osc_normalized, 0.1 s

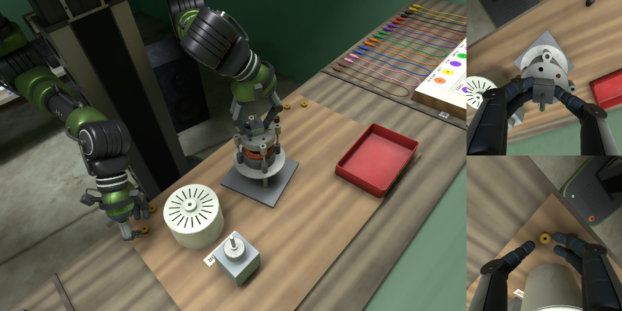R 399 -240 54, -2 1 -100, -75 66 2, 29, tips 0 -24 146, 12 22 147, -12 22 146. L 496 79 201, 0 0 -100, 51 86 0, 24, tips 0 20 144, 12 -21 147, -12 -21 146. Base. Camera 841 -254 658, -53 39 -75, 69 72 -11

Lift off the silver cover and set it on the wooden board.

[0.000, 0.000, 0.000, 0.000, 0.000, 0.000, 0.56, 0.000, 0.000, 0.000, 0.000, 0.000, 0.000, 0.000, 0.000, 0.000, 0.000, 0.000, 0.009, 0.000, 0.000, 0.000, 0.86, 0.000, 0.000, 0.000, 0.000, 0.000, 0.000, 0.000, 0.000, 0.000, 0.000, 0.000, 0.000]
